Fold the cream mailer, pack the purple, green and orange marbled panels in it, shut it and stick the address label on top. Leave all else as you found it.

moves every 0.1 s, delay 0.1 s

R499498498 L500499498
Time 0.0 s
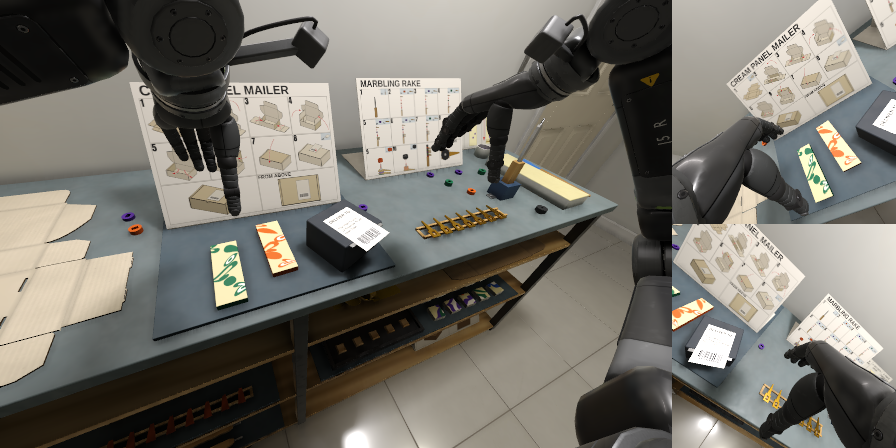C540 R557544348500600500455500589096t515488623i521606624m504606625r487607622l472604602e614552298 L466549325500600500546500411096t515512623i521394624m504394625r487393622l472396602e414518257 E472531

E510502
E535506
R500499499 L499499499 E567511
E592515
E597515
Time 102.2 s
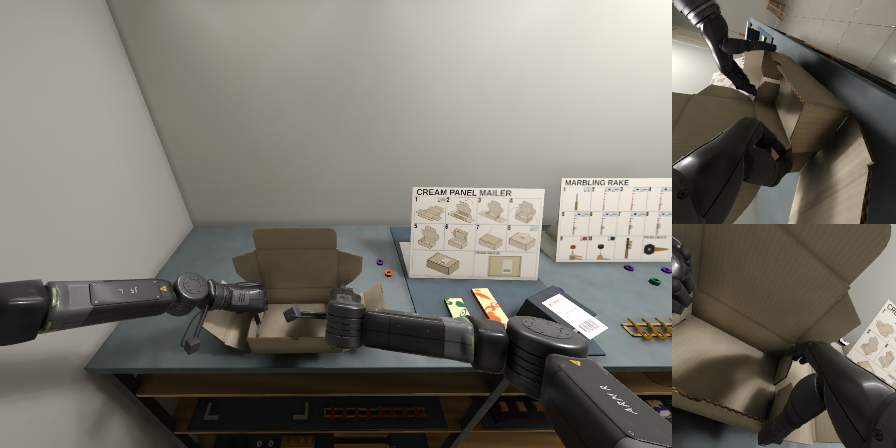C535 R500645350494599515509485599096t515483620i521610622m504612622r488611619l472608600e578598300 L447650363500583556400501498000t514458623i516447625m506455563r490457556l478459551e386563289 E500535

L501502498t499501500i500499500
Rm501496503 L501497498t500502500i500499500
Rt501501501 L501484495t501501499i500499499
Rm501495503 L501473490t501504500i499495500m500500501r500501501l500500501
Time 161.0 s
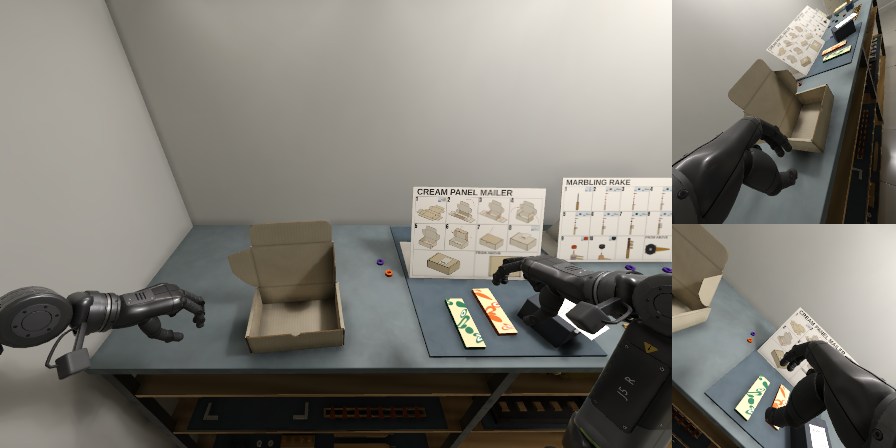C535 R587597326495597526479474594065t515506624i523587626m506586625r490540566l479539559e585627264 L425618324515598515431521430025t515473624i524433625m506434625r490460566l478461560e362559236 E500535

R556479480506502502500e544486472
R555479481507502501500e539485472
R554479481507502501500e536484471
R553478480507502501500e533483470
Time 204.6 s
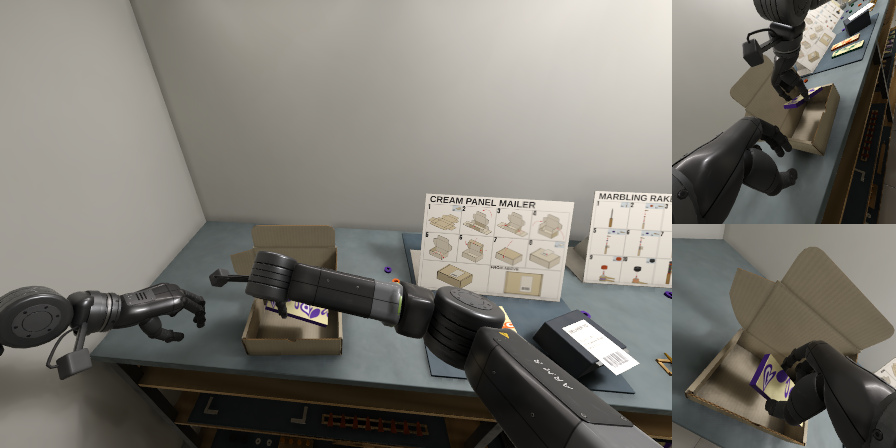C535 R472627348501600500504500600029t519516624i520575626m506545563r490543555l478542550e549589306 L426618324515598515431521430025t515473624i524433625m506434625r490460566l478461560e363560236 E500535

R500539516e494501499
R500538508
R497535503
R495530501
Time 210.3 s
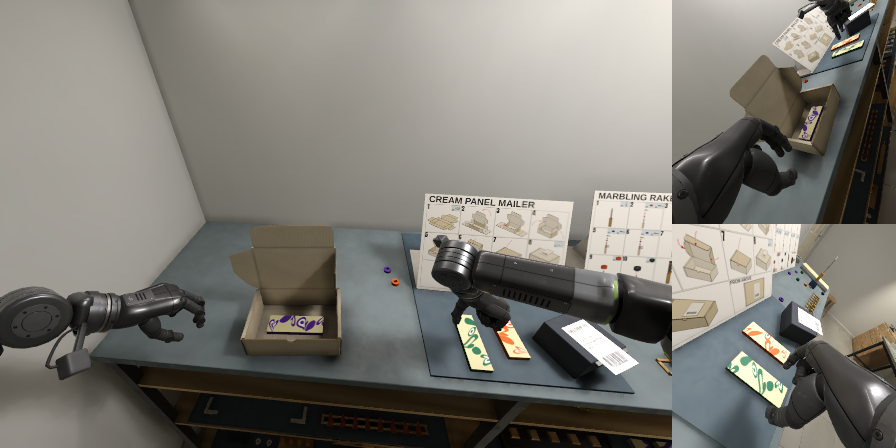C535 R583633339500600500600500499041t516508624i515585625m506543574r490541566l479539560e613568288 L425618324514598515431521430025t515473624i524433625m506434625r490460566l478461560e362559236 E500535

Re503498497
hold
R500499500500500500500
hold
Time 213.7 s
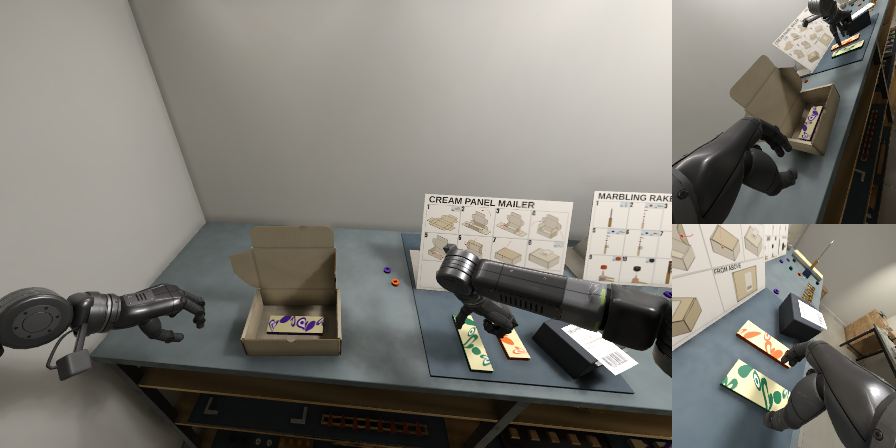C535 R588645342500600500600500491076t515502624i524591625m506595625r490541566l479539560e612572288 L425618324514598515431521430025t515473624i524433625m506434625r490460566l478461560e362560236 E500535

R500527500t500506500i500495500m500495500
R500522499i500498500m500495500
R500518499t500506500i500497500m500499500
R501511499t501514499i500493500m500494499r500500498l500501498
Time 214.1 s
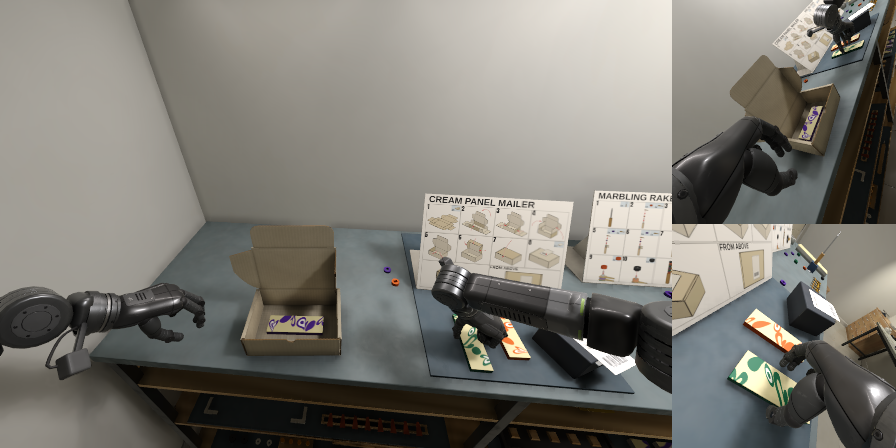C535 R588655342500600500600500491062t515509624i524585625m506587625r490541566l479539560e610577289 L425618324514598515431521430025t515473624i524433625m506434625r490460566l478461560e362559236 E500535

Rt500502500i500499500m500499500r500500501l501500500
Rt500496500i500502500m501499500r500500501l500500501
Rt500492500i500504500
Rt500496500i500502500
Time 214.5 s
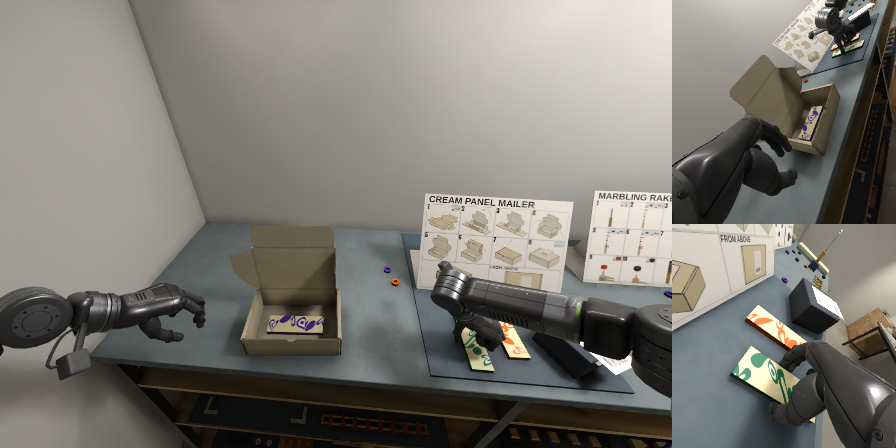C535 R588657342500600500600500491057t515512624i524583625m506584625r490540566l479539560e609578289 L425618324514598515431521430025t515473624i524433625m506434625r490460566l478461560e362559236 E500535

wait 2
R501499498
hold
R502500498
R501500499
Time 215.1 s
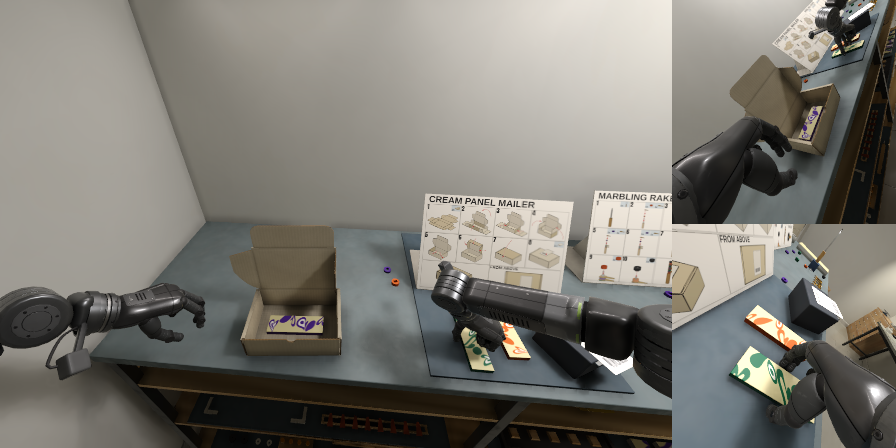C535 R588657341500600500600500491060t515509624i524584625m507584625r490541566l478539560e610578289 L425618324514598515431521430025t515473624i524433625m506434625r490460566l478461560e362559236 E500535

hold
hold
Rt500505500i500495500m500496500
Rt500506500m500495500
Ri500495500
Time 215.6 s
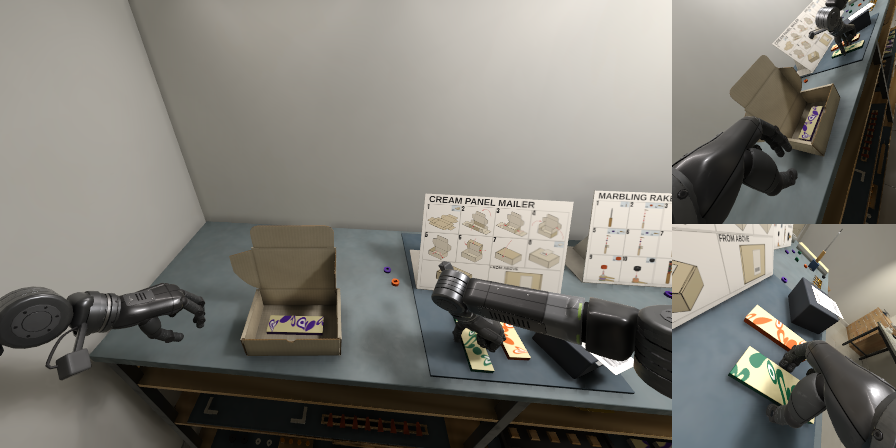C535 R588657341500600500600500491056t515512624i524582625m507582625r490541566l478539560e610578289 L425618324514598515431521430025t515473624i524433625m506434625r490460566l478461560e362559236 E500535

Rt500504500i500495500m500495500
Rt500504500i500495500m500495500
Rt500499500i500501500
Rt500508500i500497500m499498500r500500499l501500499
Rt501518497i499493499m499494498r500500497l501500497
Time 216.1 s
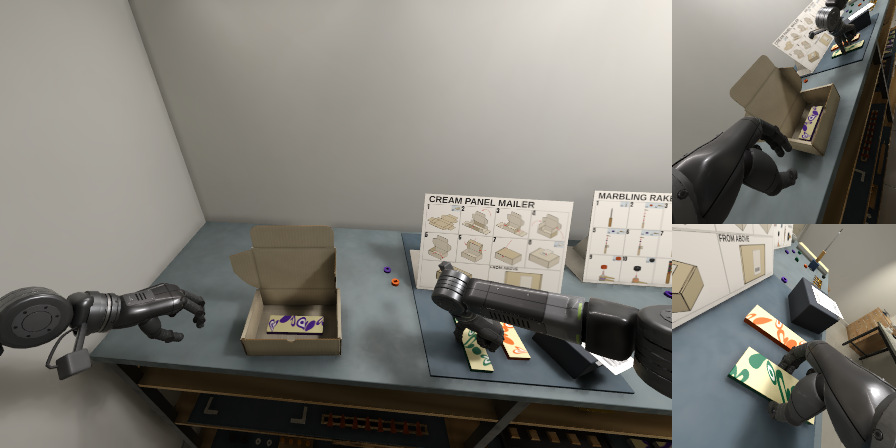C535 R588657341500600500600500491048t515514624i524577625m507577625r490541566l478539560e610578289 L425618324514598515431521430025t515473624i524433625m506434625r490460566l478461560e362559236 E500535

Rt502528494i499487498m499489497
Rt502526494r500500497l501500497
Rt502526494i499485497m500486496r500500497l501500497
hold
Rr500500497l500500498
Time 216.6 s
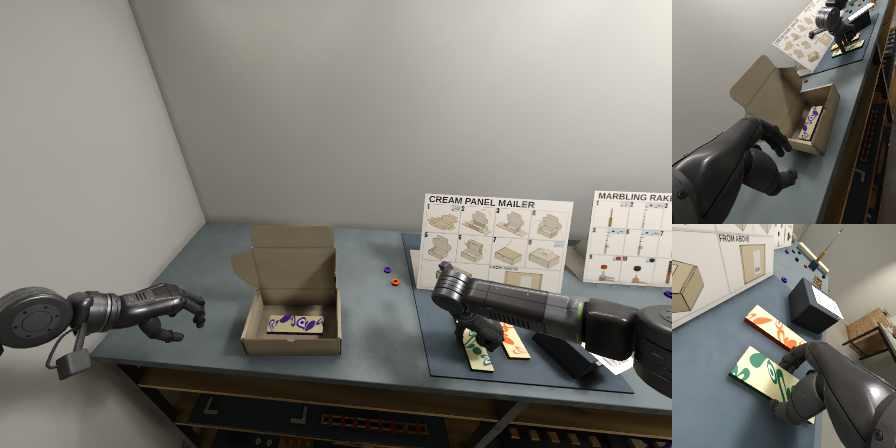C535 R588657341500600500600500491045t515517624i524577625m506577625r490540562l479539556e610578289 L425618324514598515431521430025t515473624i524433625m506434625r490460566l478461560e362559236 E500535

Rl500500498
Rr500501497l500500498
hold
R501495499r500501498l500501498
R500484499
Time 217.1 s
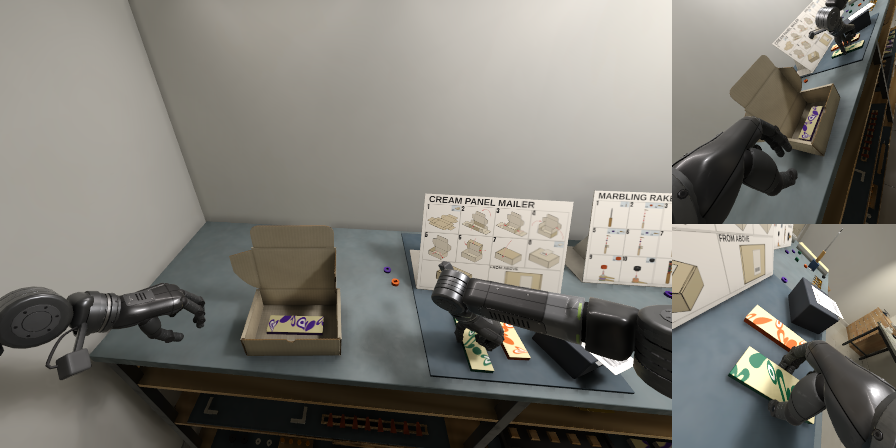C535 R588657341500600500600500491045t515517624i524577625m506577625r490541558l479539553e610578289 L425618324514598515431521430025t515473624i524433625m506434625r490460566l478461560e362559236 E500535

R499470498500498500500
R497457496500495500500r499501499l500501499
R493451494500491500500e512475495
R487452493500488500500
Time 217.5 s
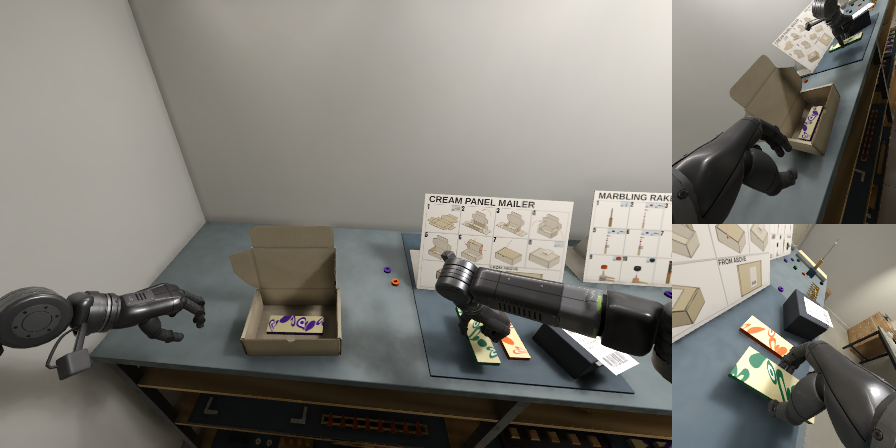C535 R588645340500600500600500495045t515517624i524577625m506577625r490542557l478541551e612574287 L425618324514598515431521430025t515473624i524433625m506434625r490460566l478461560e362559236 E500535

R479461494499486500500
R469474496499484500500
R461487497500482500500
R455495498500480500500
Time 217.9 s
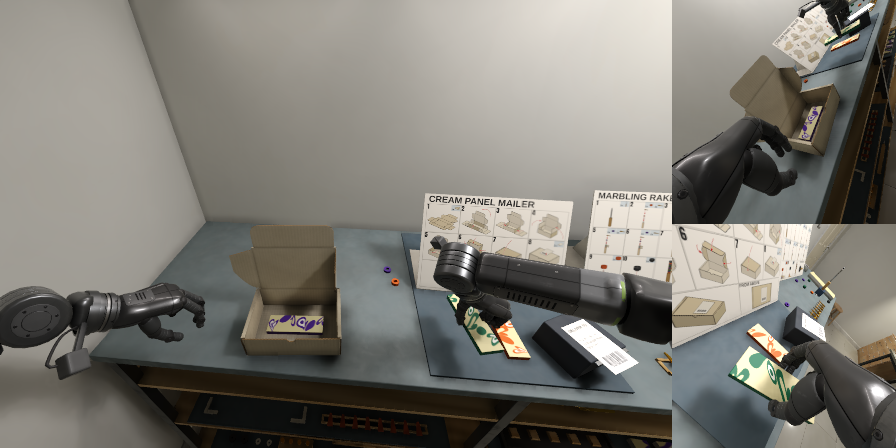C535 R578631339500600500599500515045t515517624i524577625m506577625r490542556l478541551e614567288 L425617324514598515431521431025t515473624i524433625m506434625r490460566l478461560e362559236 E500535

R453498499500479500500e481500517
R453500499500479500500e479499518
R452500499500479501500e477499518
R453500498500480501500e477500517
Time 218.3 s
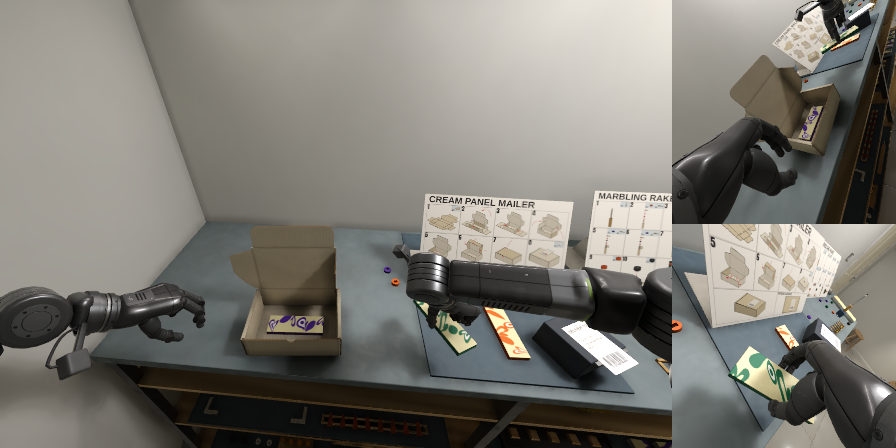C535 R560631338501600500591499542045t515517624i524577625m506577625r490542556l478541551e607567294 L425618324514598515431521430025t515473624i524433625m506434625r490460566l478461560e362559236 E500535

R453499498500480501500
R453499498500480500500
R453499499500480500500
R453499499500480500500e472499515
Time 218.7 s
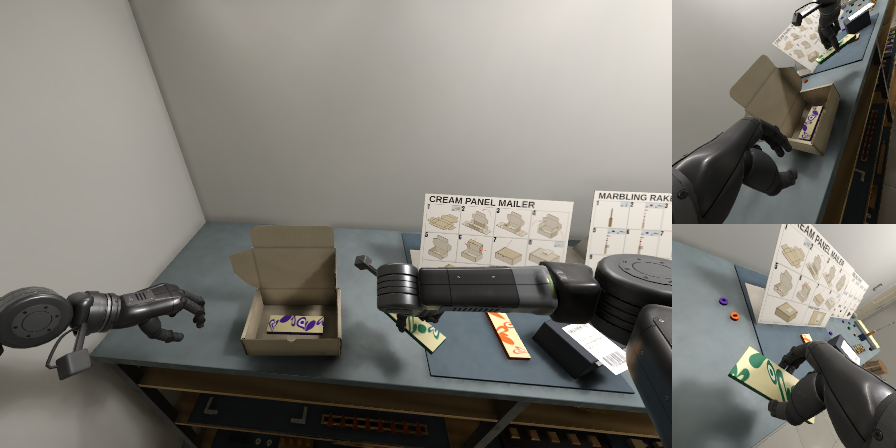C535 R541631338500600500576500565045t515517624i524577625m506577625r490542556l478541551e598567300 L425618324514598515431521430025t515473624i524433625m506434625r490460566l478461560e362559236 E500535

R453499499500480501500e471497514
R452499499500479501500e471497513
R451500500500479501500e468499512
R448499500500480500500
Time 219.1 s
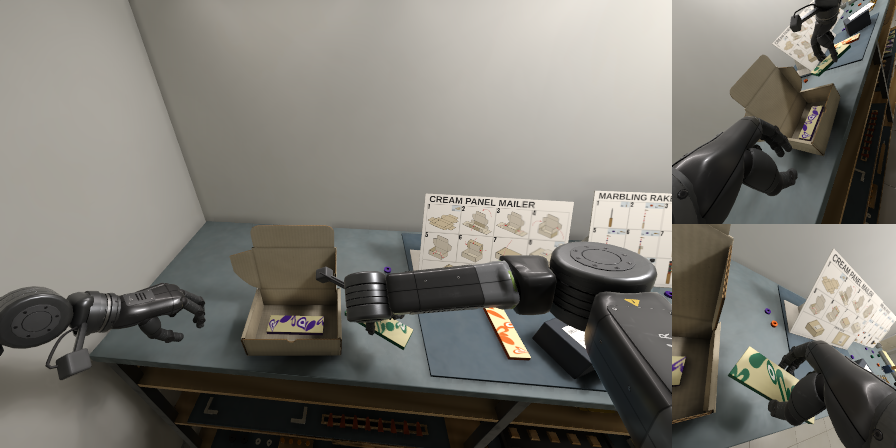C535 R522631338500600500555500584045t515517624i524577625m506577625r490542556l478541551e586567306 L425618324514598515431521430025t515473624i524433625m506434625r490460566l478461560e363559236 E500535

R446499501500480501500
R444499501500480501500
R443500502501479501500e462500507
R441500502501479501500e458498506
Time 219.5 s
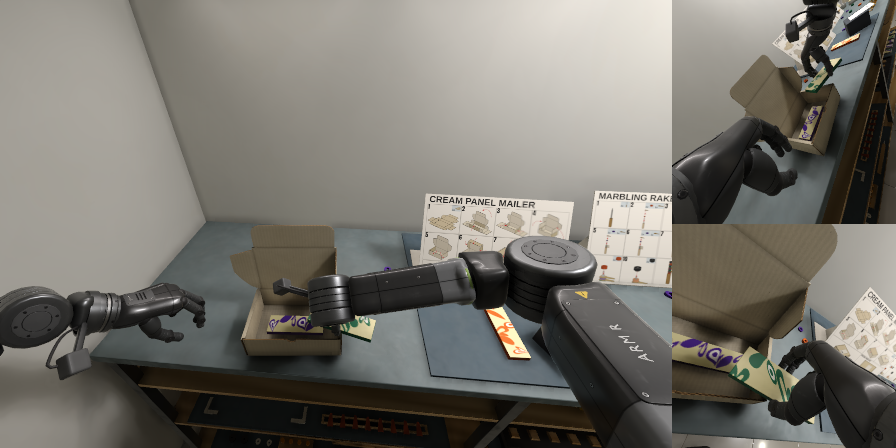C535 R500631338500600499530501595045t515517624i524577625m506577625r490542556l478541551e573567310 L426618324514598515431521430025t515473624i524433625m506434625r490460566l478461560e363560236 E500535

R444500504501480500500e459498504
R447501508500482500500e461500502
R457502517500486501500
R472506533500491501500
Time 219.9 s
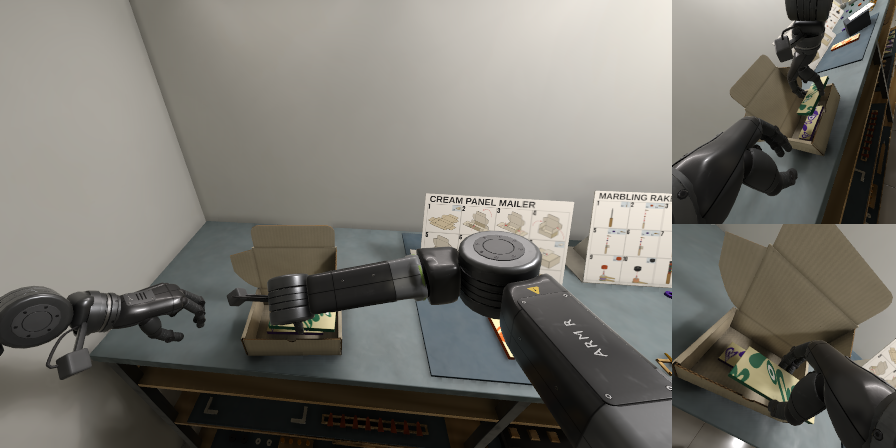C535 R478632341501600500505500600045t515517624i524577625m507577625r490542556l478541551e557567312 L426617324515598515431521430025t515473624i524433625m506434625r490460566l478461560e363559236 E500535

R488508539
R498505527501499501500
R502501510
hold
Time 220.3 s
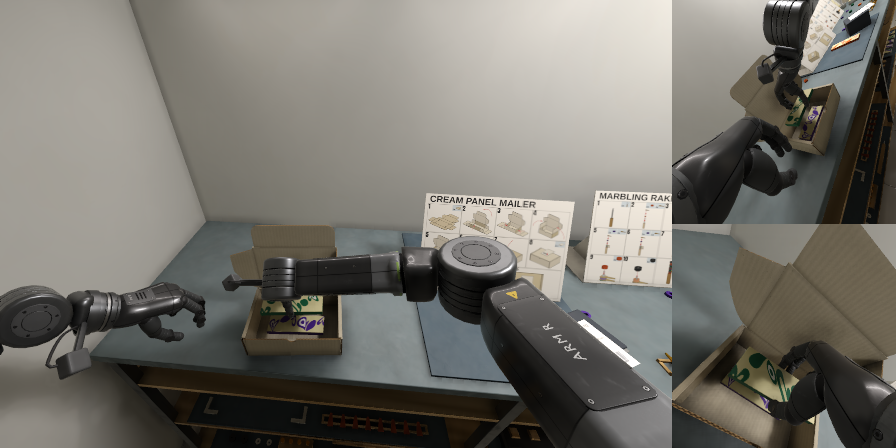C535 R473634352500600500498500600045t515517624i524577625m507577625r490542556l478541551e550569311 L426617324514598515431521430025t515473624i524433625m506434625r490460566l478461560e363559236 E500535

hold
hold
hold
hold
R502500500
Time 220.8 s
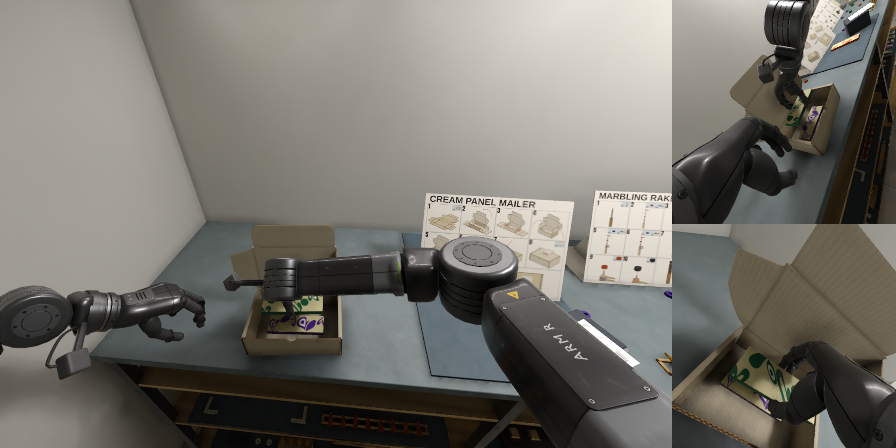C535 R473634353500600500499500600045t515517624i524577625m507577625r490542556l478541551e550569311 L426617324515598515431521430025t515473624i524433625m506434625r490460566l478461560e363559236 E500535

hold
hold
hold
R501515501
R501531502e495529494
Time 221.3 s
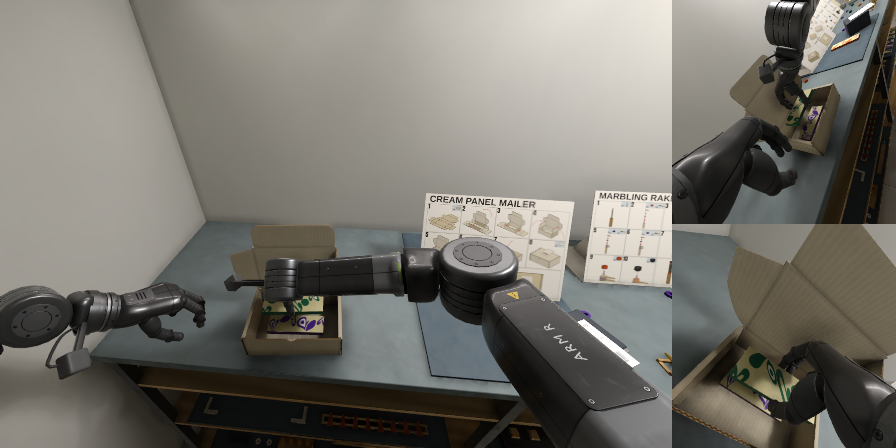C535 R473635353500600500499500600045t515517624i524577625m507577625r490542556l478541551e550569311 L426617324515598515431521430025t515473624i524433625m506434625r490460566l478461560e363559236 E500535

R501541502e494542490
R500537502e496544487
R500531501e495536488
R501524500500501500500e495529489
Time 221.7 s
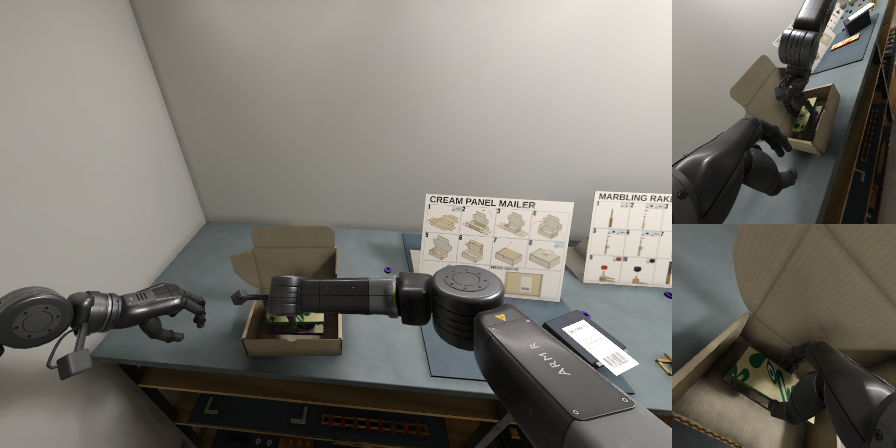C535 R473648354500600500499500600045t515517624i524577625m507577625r490542556l478541551e549582308 L426618324514598515431521430025t515473624i524433625m506434625r490460566l478461560e363560236 E500535

R501512499
hold
hold
hold
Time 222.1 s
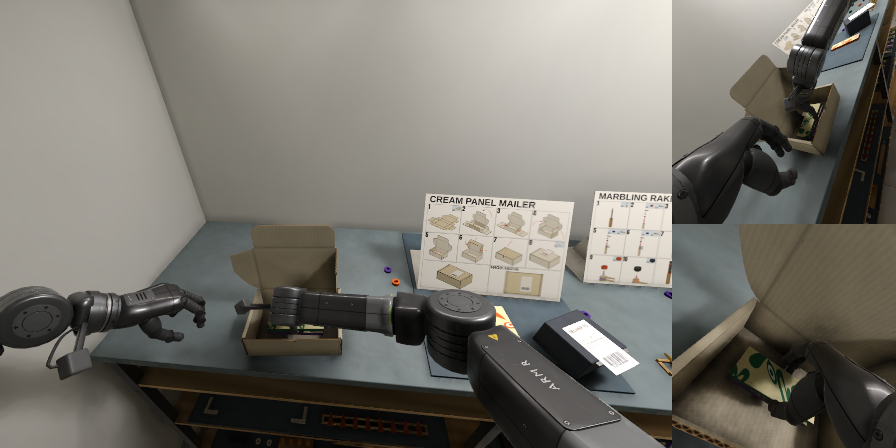C535 R473655354500600500500500600045t515517624i524577625m507577625r490542556l478541551e548590305 L426618324515598515431521430025t515473624i524433625m506434625r490460566l478461560e363560236 E500535

hold
hold
R501498500
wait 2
R500498499
hold
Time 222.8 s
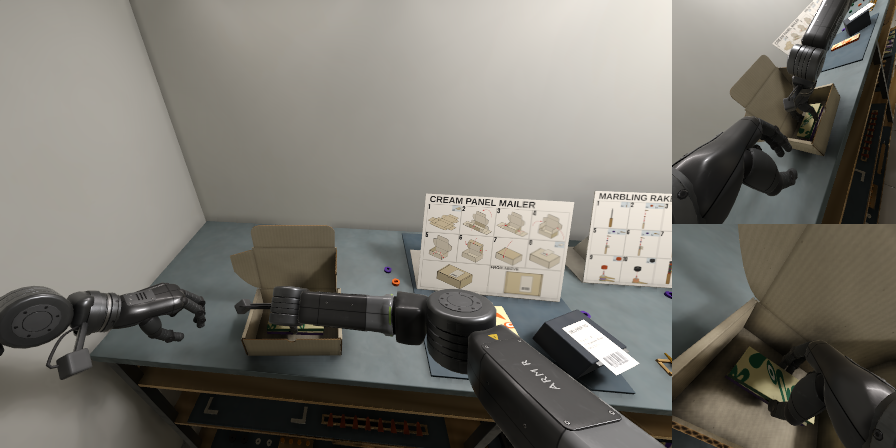C535 R473655354500600500500500600045t515517624i524577625m507577625r490542556l478541551e548590305 L426618324515598515431521430025t515473624i524433625m506434625r490460566l478461560e363560236 E500535

hold
R501499499t501514498i499493499m500493499
Rt499500500i500499500m500499500e499504498
Rt500499500i500501500m500501500
Rt500499500i500502500m500502500
